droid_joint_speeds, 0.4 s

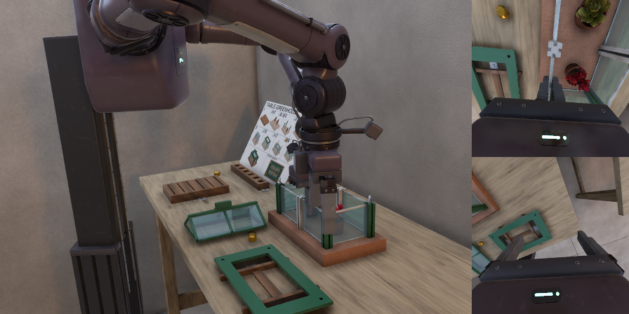R joints 107 64 -123 116 -70 -1 136, 408 -297 1081, 0 0 -100, 4 -100 0, 110. L joints 83 11 -120 86 -59 -5 100, 430 26 953, 0 0 -100, 92 40 0, 7. Torso joints 929. Base. Camera 308 -1023 1391, -6 96 -27, 100 4 -7

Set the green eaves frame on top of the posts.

[0.00, 0.00, 0.00, 0.00, 0.00, 0.00, 0.00, 0.00, 0.00, 0.00, 0.00, -0.01, 0.00, 0.00, -0.01, 0.82, 0.000, 0.000, 0.000, 0.000]
